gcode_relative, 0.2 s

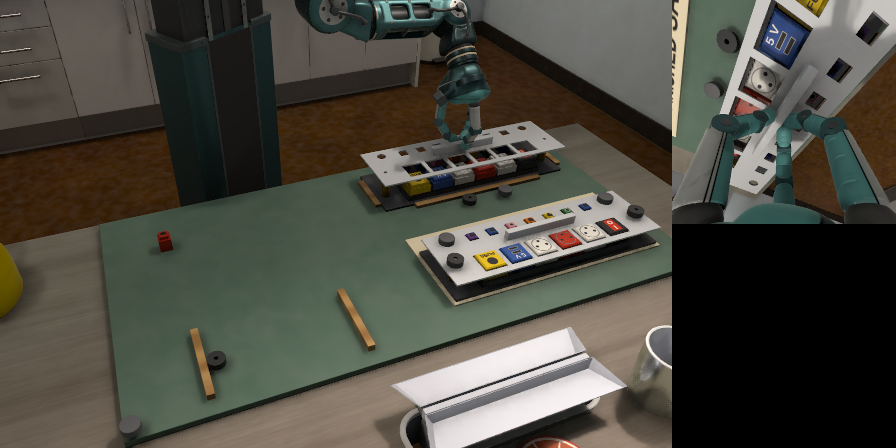R 325 252 838, 8 -2 -100, -86 50 -8, 8, tips 0 -19 152, 7 4 148, -8 4 148. Base. Camera 827 -754 1457, -51 61 -61, 77 64 -1

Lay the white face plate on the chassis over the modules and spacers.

G91 G1 X0.4 Y-0.1 Z-4.1 A0.0 B0.0 C0.0 S0.0
